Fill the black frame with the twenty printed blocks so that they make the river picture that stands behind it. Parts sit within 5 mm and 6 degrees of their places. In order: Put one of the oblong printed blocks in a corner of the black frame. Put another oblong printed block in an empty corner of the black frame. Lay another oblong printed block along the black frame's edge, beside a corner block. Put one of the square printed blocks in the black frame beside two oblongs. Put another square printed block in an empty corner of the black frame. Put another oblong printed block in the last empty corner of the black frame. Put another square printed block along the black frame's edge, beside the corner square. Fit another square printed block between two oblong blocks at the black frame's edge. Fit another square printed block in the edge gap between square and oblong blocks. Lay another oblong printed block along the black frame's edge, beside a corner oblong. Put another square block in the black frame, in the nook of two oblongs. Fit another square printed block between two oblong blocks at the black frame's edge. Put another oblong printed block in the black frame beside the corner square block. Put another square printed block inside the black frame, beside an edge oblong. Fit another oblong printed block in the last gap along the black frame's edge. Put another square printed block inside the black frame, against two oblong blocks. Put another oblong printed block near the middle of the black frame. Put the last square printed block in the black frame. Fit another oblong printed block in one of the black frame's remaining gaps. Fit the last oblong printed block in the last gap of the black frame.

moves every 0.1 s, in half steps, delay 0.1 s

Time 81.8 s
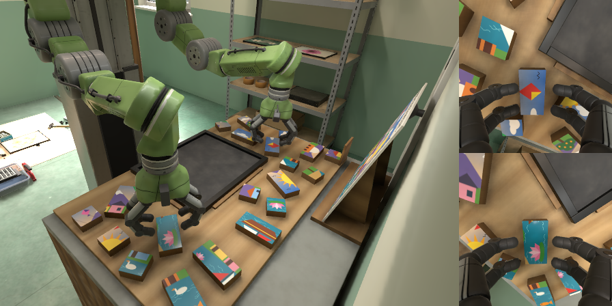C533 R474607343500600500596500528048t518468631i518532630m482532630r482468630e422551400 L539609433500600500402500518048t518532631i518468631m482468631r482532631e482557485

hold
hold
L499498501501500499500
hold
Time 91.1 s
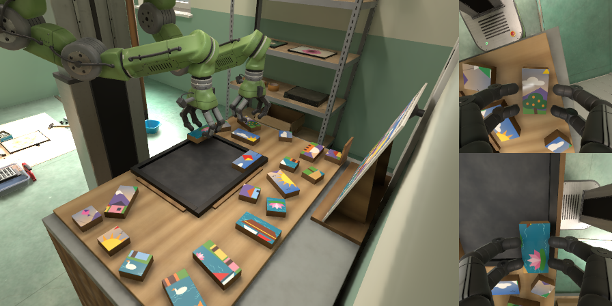C533 R484606437500600500422500562037t518473631i518526631m482526631r482473631e407553436 L524609471500600500584500554048t518532630i518468630m482468630r482532630e460570508

hold
hold
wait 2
R497500497 L500500497
hold
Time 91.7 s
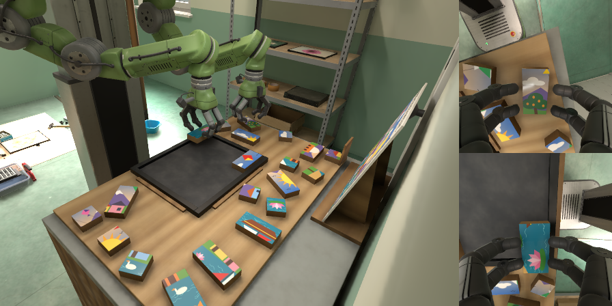C533 R484606437500600500422500562037t518473631i518526631m482526631r482473631e407553436 L524609471500600500584500554048t518532630i518468630m482468630r482532630e460569508

hold
L497498500
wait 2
R497500500 L499502501
R496504499 L499508501
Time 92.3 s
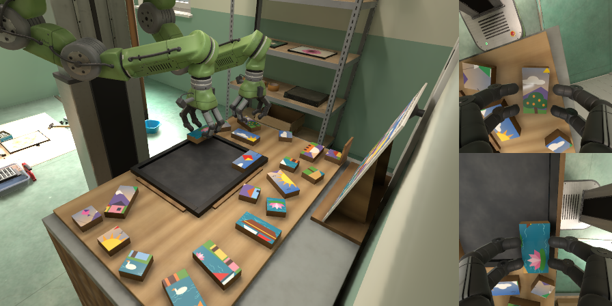C533 R484606437500600500422500562037t518473631i518526631m482526631r482473631e407553436 L524609471500600500584500554048t518532630i518468630m482468630r482532630e460569508

R496510499 L497512500
R497518500 L497512500
R499522501 L497512500
R497522506 L499510501
